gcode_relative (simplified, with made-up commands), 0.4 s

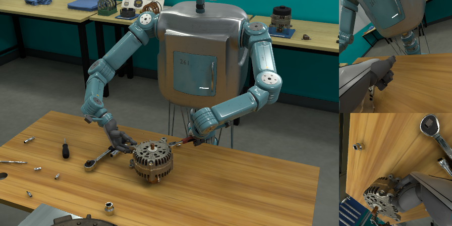R 564 -91 131, 13 99 1, 0 1 -100, 4, tips 17 38 122, 20 67 125, 4 48 118. L 466 144 97, -8 14 -99, 67 74 5, 0, tips 54 -100 78, 24 -43 57, 5 -40 54. Base. Camera 1671 512 958, -81 -33 -48, -38 93 -1

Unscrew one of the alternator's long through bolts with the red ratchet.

T1 G91 G1 X0.0 Y0.0 Z0.0 A0.0 B0.0 C0.0 S0.4
T2 G91 G1 X30.3 Y21.3 Z-0.8 A-0.8 B0.5 C-17.6 S0.0
